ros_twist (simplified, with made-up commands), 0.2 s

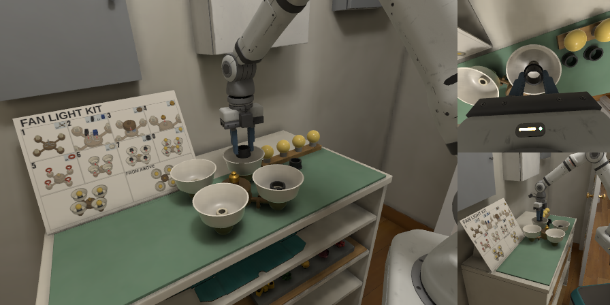R 552 -213 116, 0 0 -100, -67 -75 0, 35. Base. Camera 216 378 429, 49 -76 -43, -85 -52 -7

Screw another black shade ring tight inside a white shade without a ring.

twist: {linear: {x: -0.005, y: 0.001, z: -0.087}, angular: {x: -0.03, y: -0.04, z: 0.00}}
gripper: {position: 0.025}
cmd_vel: {linear: {x: 0.000, y: 0.000}, angular: {z: 0.00}}
